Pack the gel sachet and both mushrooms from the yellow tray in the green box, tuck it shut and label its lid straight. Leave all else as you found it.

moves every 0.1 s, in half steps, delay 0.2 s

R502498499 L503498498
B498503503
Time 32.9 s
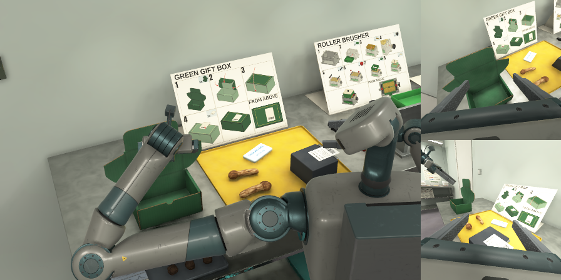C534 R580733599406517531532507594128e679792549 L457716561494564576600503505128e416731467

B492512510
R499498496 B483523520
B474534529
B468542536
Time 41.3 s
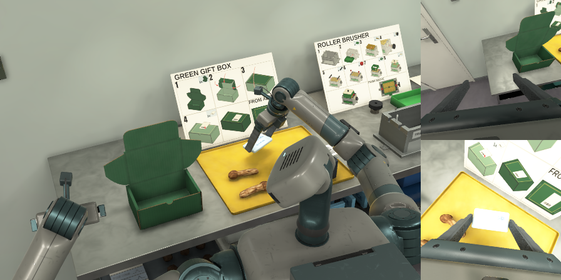C534 R525758628470591528568500574106e606739567 L399716491475564572595503530128e384731390

R421476397e477464509
R417482395498506501500e467462508
R417482395498506501500e457462508
R417480395500508500500e450452508
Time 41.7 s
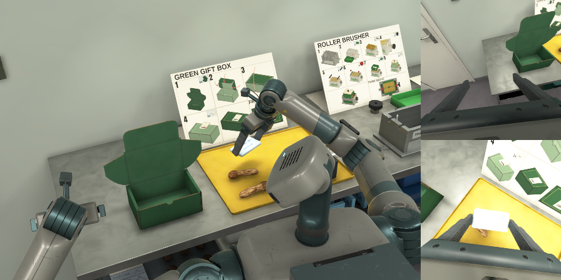C534 R512753612470591528570500572106e602734569 L399716491475564572595503530128e384731390

R417480395499510498500e441444507
R414476397499516498500e433426505
R411474404499520498500e421416502 Le500498500
R407472411500524500500e406418495
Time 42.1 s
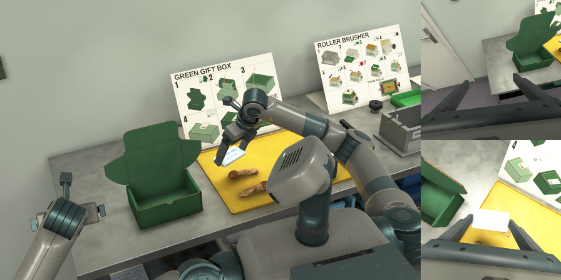C534 R497750594473591530574500567106e592724570 L399716491475564572595503530128e383731390

R401474418500526500500e389430484
R394480425500526500500e382432477
R391488427500526500500e375440467
R386492431501524502500
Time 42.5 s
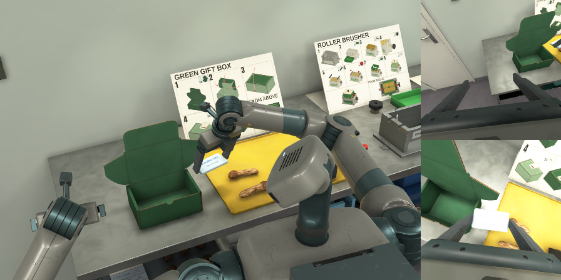C534 R481746580478592534583499556106e575711568 L399716491475564572595503530128e383731390

R388500429501522502500
R391500434501518502500e379470448
R399502439499516503500e392462446
R421502450501512502500
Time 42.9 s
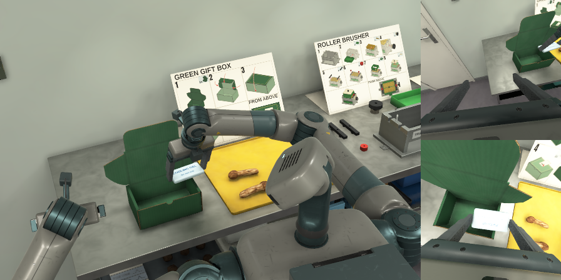C534 R459746568484592537590499543106e554704561 L399716491475564572595503530128e383731390

R445502463501508502500
R470498477501504502500
hold
R498498497
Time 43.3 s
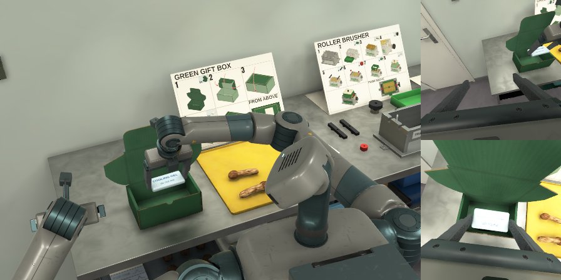C534 R450747562485591538592499538106e542700554 L399716491475564572595503530128e383730390

hold
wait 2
R501506502
R498520508
R495540518
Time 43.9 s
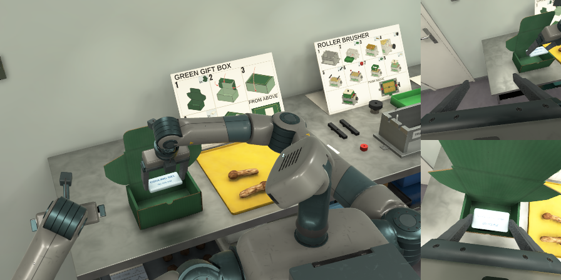C534 R449747562485591538592500538106e541700554 L399716491475564572595503530128e383731390

R493558525
R489572530
R487582534
R487582534
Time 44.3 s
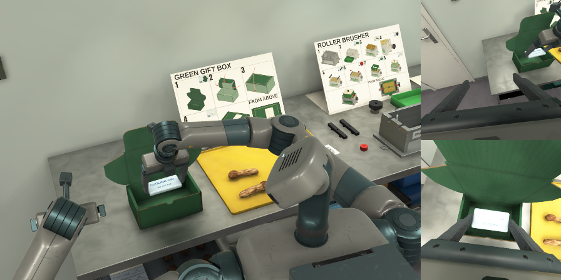C534 R448754565485591538592500538106e541706554 L399716491475564572595503530128e383731390

R490576531
R491562526501500502500
R495548521
R496532512
